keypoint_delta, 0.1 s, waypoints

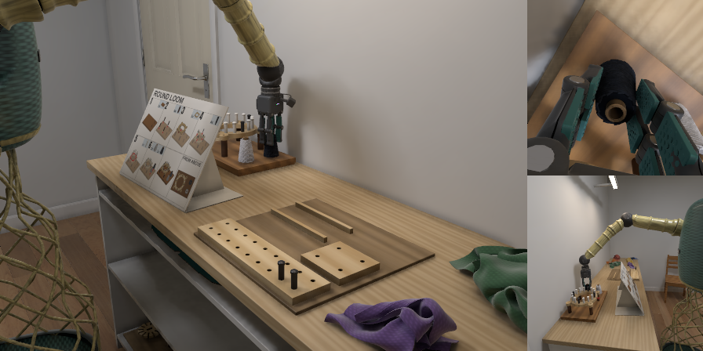R 19 427 1633, 0 100 0, -59 0 -81, 37. Base. Camera 521, 0 33 95, 100 1 0

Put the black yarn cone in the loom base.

R500500500506500510493499490 B500500500
